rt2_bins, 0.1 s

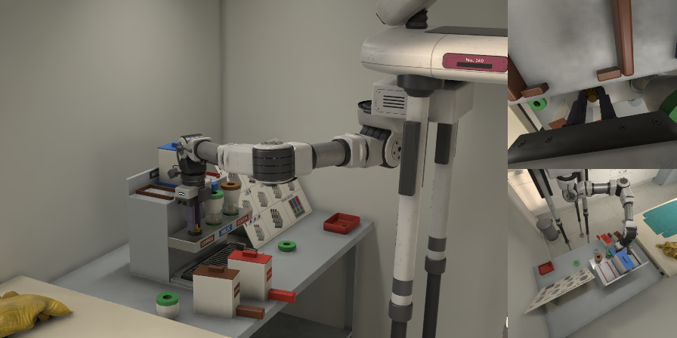R 707 174 176, -1 0 -100, -2 -100 0, 22. Base. Camera -329 1718 878, 46 -84 -28, -88 -48 0

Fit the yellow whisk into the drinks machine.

0 128 128 128 128 128 128 175 128 128 128
